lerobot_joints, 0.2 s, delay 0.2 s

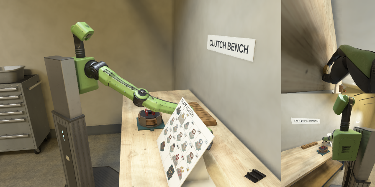R joints 14 62 31 -53 24, 210 -856 12, -67 -36 -64, 47 -88 1, 13, tips 15 26 124, 15 64 126, 7 44 66, -10 42 58. Torso joints 701. Base. Camera -692 -1261 646, 69 66 -32, 68 -73 -5
{"j1.pos": 13.9, "j2.pos": 62.1, "j3.pos": 31.2, "j4.pos": -53.1, "j5.pos": 23.6, "grip.pos": 13, "thumb_x.pos": 14.5, "thumb_y.pos": 26.1, "thumb_z.pos": 124.5, "index_x.pos": 15.4, "index_y.pos": 63.8, "index_z.pos": 125.7, "middle_x.pos": 6.5, "middle_y.pos": 43.9, "middle_z.pos": 66.3, "ring_x.pos": -10.0, "ring_y.pos": 42.0, "ring_z.pos": 57.5, "t1.pos": 700.6, "forward.pos": 0.0, "left.pos": 0.0, "turn_left.pos": 0.0}

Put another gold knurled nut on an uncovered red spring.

{"j1.pos": 13.9, "j2.pos": 62.1, "j3.pos": 31.1, "j4.pos": -53.0, "j5.pos": 23.5, "grip.pos": 21, "thumb_x.pos": 15.0, "thumb_y.pos": 22.3, "thumb_z.pos": 124.4, "index_x.pos": 14.9, "index_y.pos": 73.7, "index_z.pos": 124.8, "middle_x.pos": 6.6, "middle_y.pos": 42.0, "middle_z.pos": 71.6, "ring_x.pos": -10.0, "ring_y.pos": 40.4, "ring_z.pos": 64.8, "t1.pos": 700.6, "forward.pos": 0.2, "left.pos": 0.0, "turn_left.pos": 0.0}
